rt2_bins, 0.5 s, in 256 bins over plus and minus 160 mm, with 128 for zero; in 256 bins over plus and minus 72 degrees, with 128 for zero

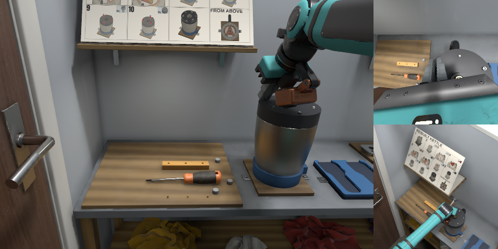R 488 148 242, 49 30 -82, 53 -85 1, 7. Base. Camera -226 185 451, 89 22 -41, 25 -97 3

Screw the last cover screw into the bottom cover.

0 128 128 128 128 127 128 203 128 128 128
